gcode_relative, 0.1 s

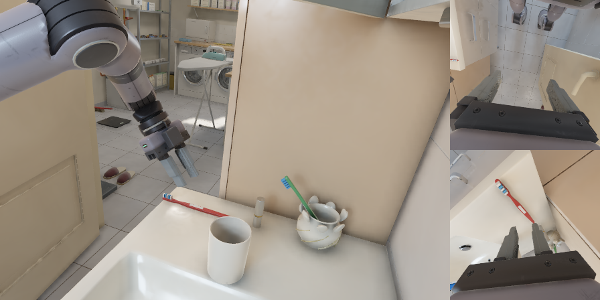R 450 -490 88, 3 -57 -82, 91 -31 25, 30. L 340 -34 339, 0 0 -100, 0 100 0, 94. Camera -85 -742 427, 87 27 -41, 34 -94 10

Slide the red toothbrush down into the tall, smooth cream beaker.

T1 G91 G1 X2.4 Y6.4 Z-6.0 A1.6 B3.6 C5.1 S29.8
